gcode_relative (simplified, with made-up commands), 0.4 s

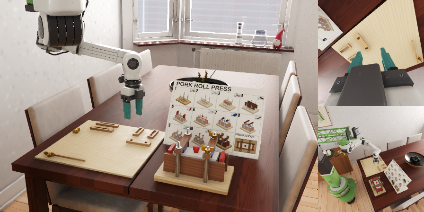R 718 53 169, 0 -1 -100, -99 12 0, 56. Base. Camera -343 -820 694, 77 54 -33, 58 -82 2

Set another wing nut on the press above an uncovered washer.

G91 G1 X-11.1 Y92.6 Z-13.1 A0.3 B-0.3 C0.4 S56.0
